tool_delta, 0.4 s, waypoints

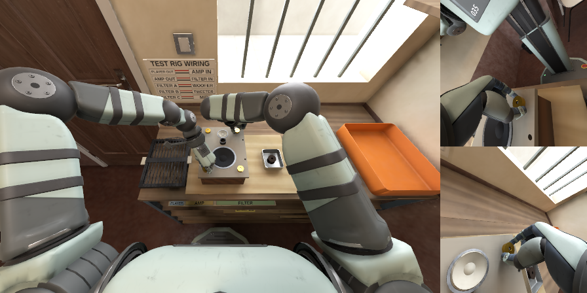R 77 511 446, 0 100 0, 77 0 63, 10, tips 12 24 104, 12 56 105, 6 37 53, -9 36 47. L -55 512 252, 0 100 0, -67 0 74, 10, tips 13 -24 104, 13 -55 105, 6 -38 53, -9 -36 47. Base. Head 0 55. Camera 635, 0 82 57, 100 0 0

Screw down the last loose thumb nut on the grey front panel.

R501500500500500494490t501504499i501496499m500500500r500500500 L500499500499499494490t500496499i501503499m500500500r500500500
